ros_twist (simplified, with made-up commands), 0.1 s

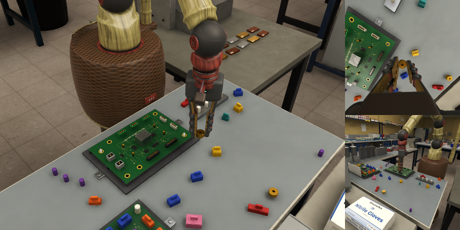R 580 -147 985, 1 0 -100, 82 57 1, 23. Base. Camera 994 -690 1610, -53 55 -65, 71 70 1

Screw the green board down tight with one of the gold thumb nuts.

twist: {linear: {x: -0.187, y: 0.036, z: -0.063}, angular: {x: -0.01, y: 0.00, z: 0.97}}
gripper: {position: 0.001}
cmd_vel: {linear: {x: 0.000, y: 0.000}, angular: {z: 0.00}}
